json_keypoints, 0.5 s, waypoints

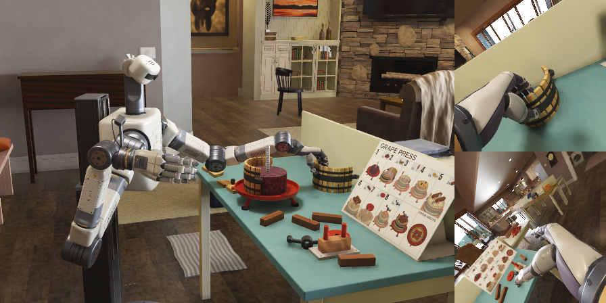R 294 -469 354, 82 53 -21, 55 -83 4, 96, tips 15 -12 123, 21 106 124, 4 106 125, -13 107 122, -28 104 102. L 795 330 103, 44 1 -90, -80 -45 -39, 38, tips 15 -20 124, 21 -73 125, 4 -73 125, -13 -74 122, -28 -76 109. Base. Camera 469 -1739 714, -4 97 -25, 100 5 0
{"right": {"points": [195.6, -533.1, 378.5, 262.4, -421.1, 351.1, 326.0, -517.9, 355.9], "thumb": [14.9, -12.0, 123.1], "index": [21.1, 105.6, 124.2], "middle": [3.9, 106.3, 125.3], "ring": [-12.6, 106.7, 121.6], "little": [-28.2, 104.4, 102.2]}, "left": {"points": [742.1, 329.7, 210.6, 771.3, 317.5, 91.3, 817.9, 343.4, 114.1], "thumb": [15.1, -20.2, 124.3], "index": [21.3, -73.3, 125.4], "middle": [3.5, -73.2, 125.3], "ring": [-12.8, -73.9, 121.8], "little": [-27.6, -75.6, 109.3]}, "base": [0.0, 0.0, 0.000]}

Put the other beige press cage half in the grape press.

{"right": {"points": [195.6, -533.2, 378.4, 262.4, -421.1, 351.1, 326.0, -518.0, 355.8]}, "left": {"points": [742.9, 329.2, 202.6, 775.8, 319.0, 85.0, 815.2, 340.9, 104.4], "thumb": [15.1, -25.2, 124.3], "index": [21.3, -68.3, 125.4], "middle": [3.5, -68.2, 125.3], "ring": [-12.8, -67.9, 121.8], "little": [-27.6, -70.6, 109.3]}}
